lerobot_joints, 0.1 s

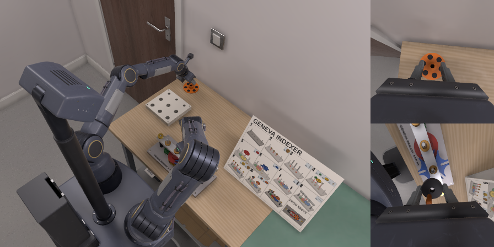R joints -16 25 14 115 -29 55 -27, 366 -78 166, 0 0 -100, 97 -25 0, 53. L joints 17 68 15 41 -36 41 1, 769 329 56, 50 0 -87, 1 -100 1, 42. Torso joints 518. Base. Camera -132 -559 1292, 43 44 -79, 72 -69 0
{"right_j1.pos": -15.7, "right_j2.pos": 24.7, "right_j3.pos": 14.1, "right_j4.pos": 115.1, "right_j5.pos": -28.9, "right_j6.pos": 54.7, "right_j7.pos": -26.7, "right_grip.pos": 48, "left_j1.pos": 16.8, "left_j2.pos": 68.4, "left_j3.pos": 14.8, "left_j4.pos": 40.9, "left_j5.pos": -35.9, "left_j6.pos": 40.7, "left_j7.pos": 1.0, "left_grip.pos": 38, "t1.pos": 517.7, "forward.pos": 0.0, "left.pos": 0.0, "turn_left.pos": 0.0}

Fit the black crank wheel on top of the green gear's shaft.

{"right_j1.pos": -17.8, "right_j2.pos": 27.4, "right_j3.pos": 16.7, "right_j4.pos": 113.8, "right_j5.pos": -29.9, "right_j6.pos": 55.4, "right_j7.pos": -31.2, "right_grip.pos": 39, "left_j1.pos": 16.8, "left_j2.pos": 68.4, "left_j3.pos": 14.8, "left_j4.pos": 40.9, "left_j5.pos": -35.9, "left_j6.pos": 40.7, "left_j7.pos": 1.0, "left_grip.pos": 38, "t1.pos": 517.7, "forward.pos": 0.0, "left.pos": -0.1, "turn_left.pos": 0.0}
